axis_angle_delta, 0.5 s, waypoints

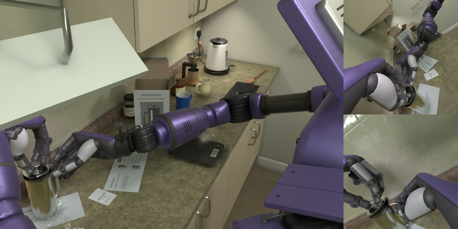R 883 356 132, 21 90 -38, 98 -21 3, 0, tips 26 70 217, 36 92 220, 7 99 218, -22 93 212, -48 95 191. L 864 426 221, 4 -4 -100, -36 93 -5, 21, tips 26 -58 217, 41 -104 219, 10 -105 219, -18 -75 98, -39 -73 89. Camera 32 824 875, 51 -70 -50, -81 -59 1

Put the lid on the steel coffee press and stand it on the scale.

right position: -0.1 0.0 0.0; rotation: 0.88 0.48 -0.05 0.3; thumb: 0.5 2.5 -0.9; index: -0.1 -1.8 -0.7; middle: 0.0 -0.6 -0.3; ring: 0.0 -0.2 -0.1; little: 0.0 0.1 0.0
left position: 0.0 0.0 -3.4; rotation: -0.01 -1.00 -0.02 0.5; gripper: 0.6; thumb: 0.3 -2.6 -0.8; index: -0.2 1.4 -0.5; middle: 0.0 1.2 -0.5; ring: -0.1 0.0 0.0; little: 0.1 0.0 0.0
